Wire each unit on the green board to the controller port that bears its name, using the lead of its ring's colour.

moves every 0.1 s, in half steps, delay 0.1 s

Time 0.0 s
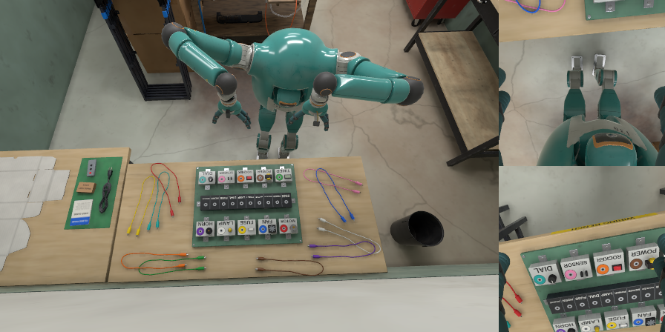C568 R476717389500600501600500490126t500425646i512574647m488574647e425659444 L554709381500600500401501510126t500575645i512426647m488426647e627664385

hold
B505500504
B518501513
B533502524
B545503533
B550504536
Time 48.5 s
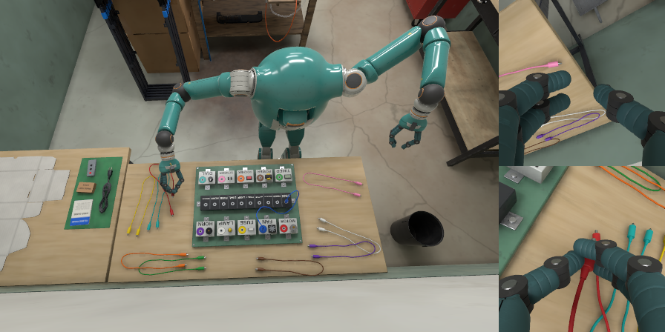C568 R409760327508563423414465462000t500494643i512501645m488517647e411738445 L653726368501594467587482454020t500519645i512482647m488482647e668665460

R597440481537512465500t500507497i500495498m500489496e473420425
R608452481542514461500t500509496i500493497m500487496e481414416
R611468480546516462500t500511494i500492496m500485494e490400411
R609480479548518465500t500513493i500491495m500483494
R585488484538516475500t500515492i500489494m500482493
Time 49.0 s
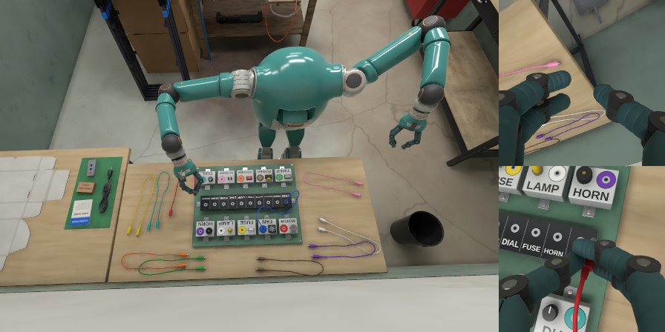C568 R440745322526584452405513472000t500494642i512500645m488516647e405715424 L653726368502594467587482454020t500519645i512482647m488482647e668665460

R556492490526512483500t500516491i500488493m500480491
R544500492521510487500e512462458
R541500491520508489500t500511494i500491495m500483493e509496457
R541500491520508489500t500505498i500496498m500488495
R549500490522510489500t500504499i500497499m500489496
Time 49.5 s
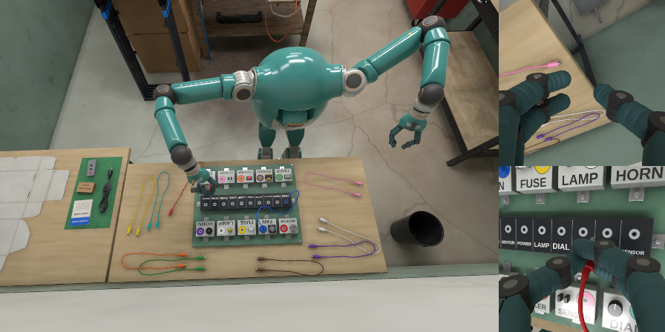C568 R455744320534589470406532488000t500495642i512500644m488516647e408699408 L653726368502594467587482454020t500519645i512482647m488482647e668665460

R565502487530512488500
R577502485535514486500
R587504482540516487500t500507497
R601508481547518489500
R613516480551520489500
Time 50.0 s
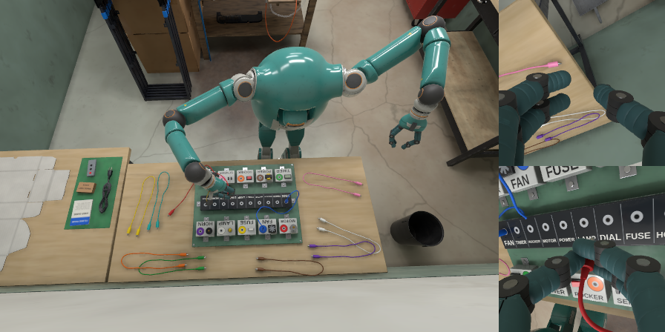C568 R475745317542591495410542514000t500494643i512500645m488516648e416712387 L653726368502594467587482454020t500519645i512482647m488482647e668665460

R613526480552520491500
R606536482547518495500
R590542485537516498500
R566544491530512501500
R538544494519508500500
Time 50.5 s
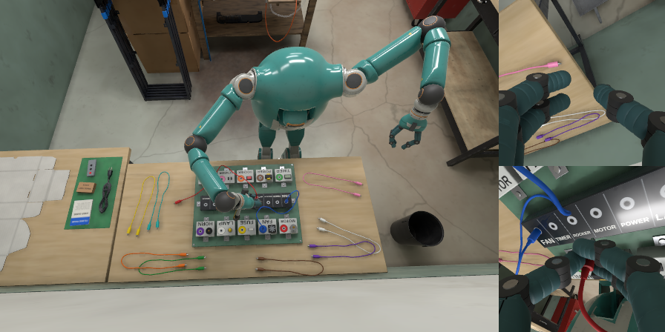C568 R502754313548584526417533545000t500494643i512501645m488516648e438722363 L654726368502594467587482454020t500519645i512482647m488482647e668665460

R520544496511504501500
R506542500506502500500
R502532499
R500516500
hold
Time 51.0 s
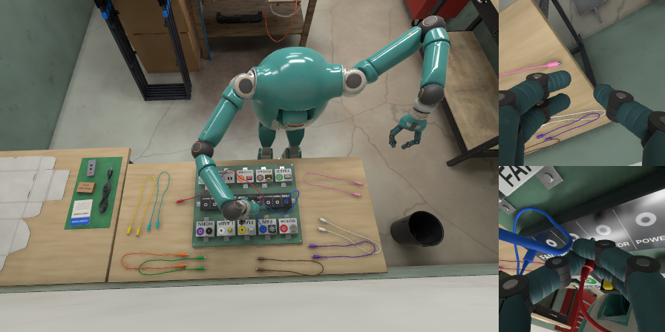C568 R507764313549581532419529550000t500494643i512501645m488516648e445727360 L653726368501594467587482454020t500519645i512482647m488482647e668665460

R498500501
hold
hold
R491502499503500503500
R484504497504500507500
R489508497504500505500
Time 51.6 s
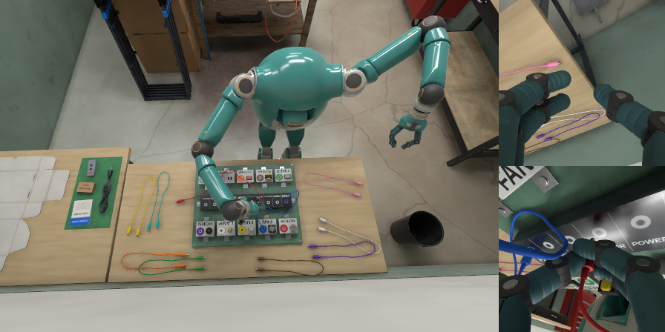C568 R505764313547582533418527551000t500494643i512501645m488516648e445727360 L654726368501594467587482454020t500519645i512482647m488482647e668665460

R497512499
R500512500
R500510500
R500508500
Rt500508497i500494497m500487495
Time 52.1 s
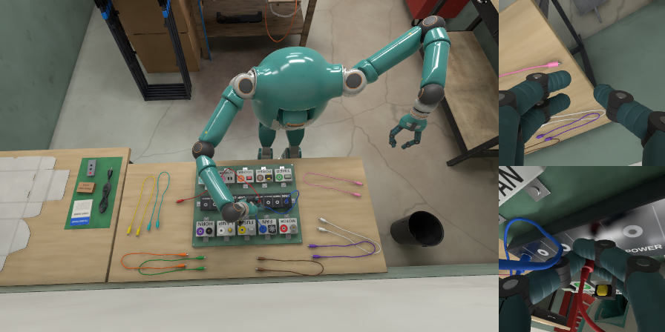C568 R504767313546582534418525551000t500494643i512501645m488516647e445728360 L654726368501594467587482454020t500519645i512482647m488482647e668665460

Rt500510495i500492496m500485494
Rt500512494i500491495m500483494
Rt500517490i500487492m500479491
R500512500499500503500t500524484i500481488m500473487
R502518499t500525483i500481488m500472486
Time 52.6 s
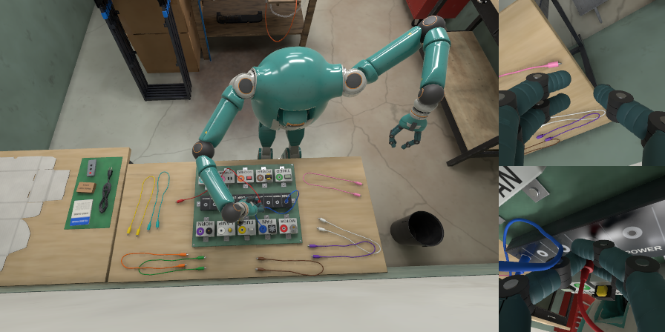C568 R504767312546582534418525551000t500495643i512499644m488516647e445728360 L653726368501594467587482454020t500519645i512482647m488482647e668665460

R503522501499500503500t500524484
R503526501499500504500
R502524499
hold
R499508498
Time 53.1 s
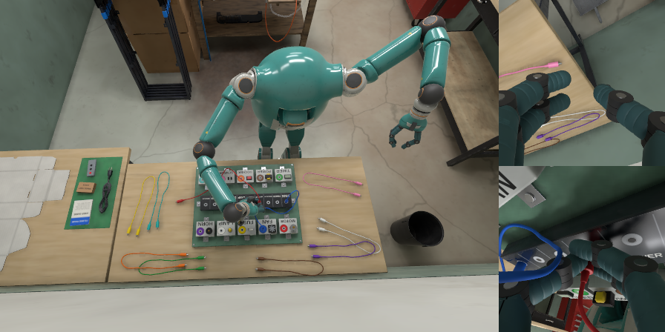C568 R504769313544583533417524550000t500496641i512497643m488515647e446728359 L654726368501594467587482454020t500519645i512482647m488482647e668665460

R499500498
R499498498498502501500
hold
hold
hold
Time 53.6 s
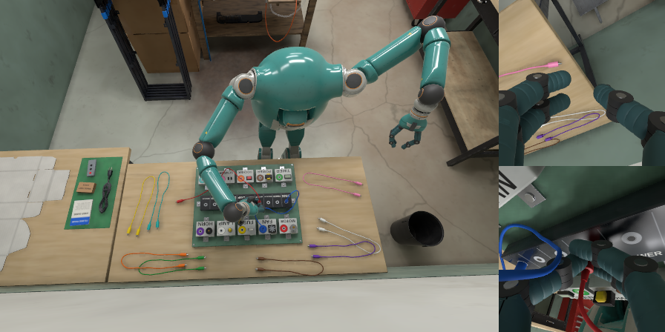C568 R504769313544584533417523551000t500496642i512497643m488516647e446728360 L653726368501594467587482454020t500519645i512482647m488482647e668665460

Rt500523485m500473487
Rt500515491i500491494m500479491
Rt500499500i500507501m500492497
Rt500487504i500519503m500501500
Rt500485504i500518503m500502500
Rt500485503m500502499
Rt500493501
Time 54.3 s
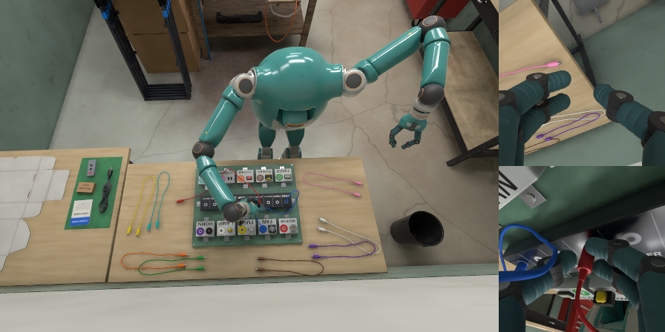C568 R504769312544584532417524551014t500484645i512513646m488517647e445728360 L653726368501594467587482454020t500519645i512482647m488482647e668665460

Rt500499500
Ri500503500
hold
Ri500503500
Ri500503501
hold
R500498500i500503501
R497480497
R492458494
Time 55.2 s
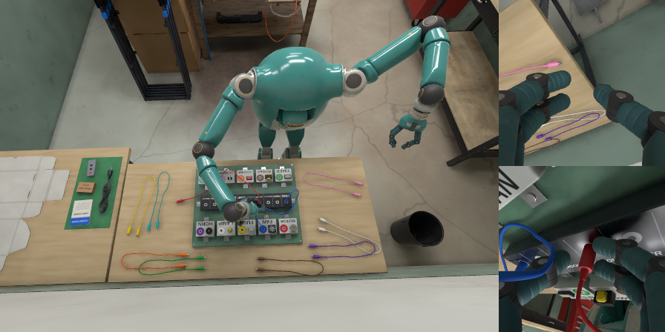C568 R504768312544584533417523551020t500481646i512518647m488518646e445728360 L653726368501594467587482454020t500519645i512482647m488482647e668665460

R487436492i500499500e495452491
R484422489e492434490
R485416488e494426489
R489420491e497428492
R492428494e501442496
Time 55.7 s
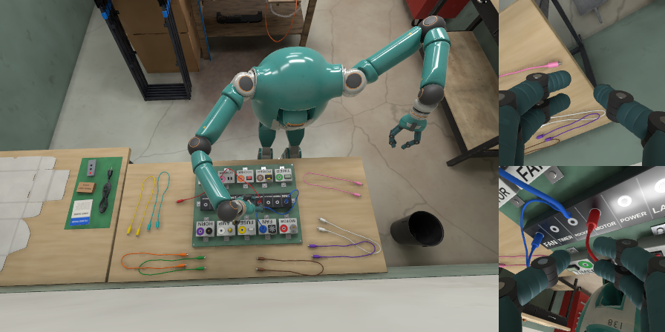C568 R501749310544584532417524551020t500481646i512518647m488518646e444715357 L653726368501594467587483454020t500519645i512482647m488482647e668665460

R495448497e503460497
R500474500e501480497
hold
hold
hold
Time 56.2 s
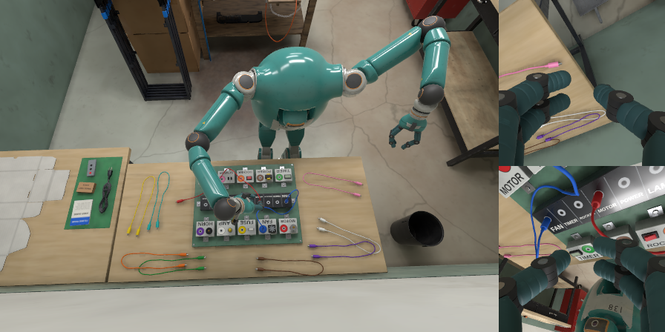C568 R500739309544584532417524551020t500481646i512518647m488518646e444705357 L653726368501594467587483454020t500519645i512482647m488482647e668665460

R481500500494496500500t500499500i500501500
R458500501487494498500
R434498503478490497500
R415498503469484495500
R396500505456480495500
